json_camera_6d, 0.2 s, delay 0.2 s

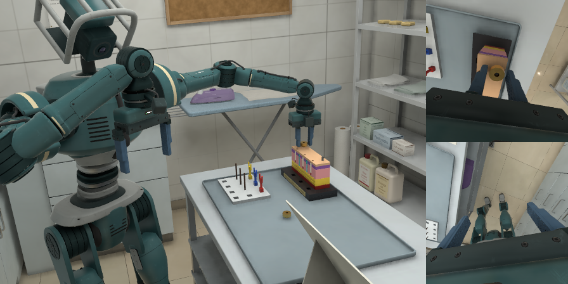R -145 35 964, 6 94 33, -65 29 -70, 110. L 345 3 1672, 5 94 35, 98 -12 17, 36. Base. Camera 1573, -6 -94 -33
{"right": {"position": [-0.145, 0.035, 0.964], "rotation": [0.755, 0.172, -0.633, -0.653, 0.291, -0.699], "gripper": 0.110}, "left": {"position": [0.345, 0.003, 1.672], "rotation": [-0.203, -0.332, 0.921, 0.978, -0.116, 0.174], "gripper": 0.036}, "base": [0.000, 0.000, 0.000]}

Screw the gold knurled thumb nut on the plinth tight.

{"right": {"position": [-0.145, 0.035, 0.964], "rotation": [0.754, 0.172, -0.633, -0.653, 0.291, -0.699], "gripper": 0.110}, "left": {"position": [0.345, 0.003, 1.672], "rotation": [-0.713, -0.208, 0.670, 0.699, -0.285, 0.655], "gripper": 0.024}, "base": [0.000, 0.000, 0.000]}
